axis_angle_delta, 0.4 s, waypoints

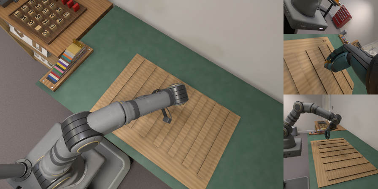R 437 -109 966, 0 -1 -100, -39 92 -1, 10, tips 13 28 104, 18 50 105, 3 51 105. Base. Camera 245 -205 1702, 30 17 -94, 58 -82 4

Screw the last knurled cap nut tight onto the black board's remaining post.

position: 7.0 14.8 2.2; rotation: 0.04 -0.01 1.00 16.4; gripper: 0.0; thumb: 0.1 0.8 -0.2; index: 0.0 -0.6 -0.2; middle: 0.1 -0.3 -0.1
